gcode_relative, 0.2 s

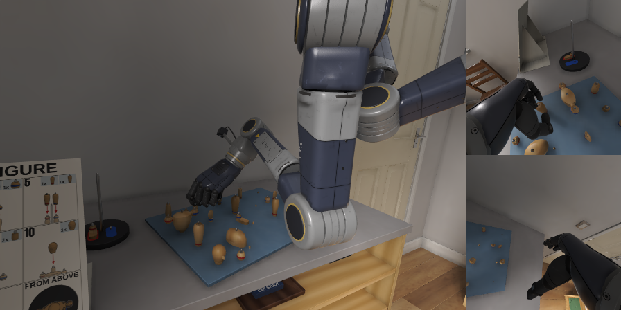R 507 -64 369, 0 0 -100, 100 0 0, 96, tips 15 -12 123, 21 106 124, 4 106 125, -13 107 122, -28 104 102. L 387 356 110, 24 15 -96, 53 -85 0, 17, tips 17 -25 106, 17 -69 108, 7 -44 74, -10 -40 66, -21 -39 59. Base. Camera -250 414 394, 95 -20 -22, -19 -98 4

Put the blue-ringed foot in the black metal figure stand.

T2 G91 G1 X13.2 Y-43.2 Z-5.5 A0.3 B-0.9 C4.5 S16.3
